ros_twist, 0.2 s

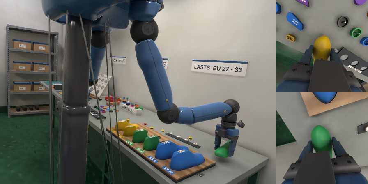R 501 -405 51, 0 -1 -100, 10 100 -1, 66. L 211 761 51, -1 0 -100, 37 -93 0, 59. Base. Camera -384 -830 436, 59 79 -15, 80 -59 9

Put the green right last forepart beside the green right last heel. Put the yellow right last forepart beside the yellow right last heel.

right_twist: {linear: {x: -0.012, y: 0.015, z: 0.217}, angular: {x: -0.08, y: -0.18, z: 0.22}}
right_gripper: {position: 0.056}
left_twist: {linear: {x: 0.018, y: -0.039, z: 0.216}, angular: {x: 0.00, y: 0.00, z: 0.00}}
left_gripper: {position: 0.049}
cmd_vel: {linear: {x: 0.000, y: 0.000}, angular: {z: 0.00}}
